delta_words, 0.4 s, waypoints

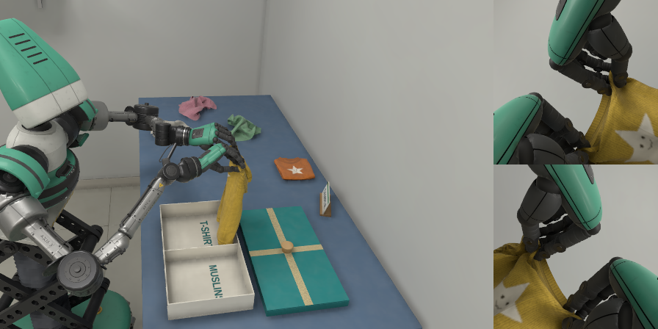R 19 686 1110, 84 51 18, 29 -71 63, 0, tips 15 38 124, 22 53 127, 4 52 127, -13 47 122, -28 49 110. L -2 687 1203, 84 51 19, -53 71 45, 0, tips 15 -41 123, 23 -51 126, 3 -49 127, -13 -47 121, -27 -49 109. Base. Camera 990, 4 52 85, 100 -7 0

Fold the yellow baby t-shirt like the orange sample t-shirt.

R left 19 down 16 near 5 tipnear 1 tipleft 3t506539477i496474487m501484491r500500500 L left 19 down 17 near 4 tipleft 3t506462478i495527486m503513492r500499500l500500500 B500500500
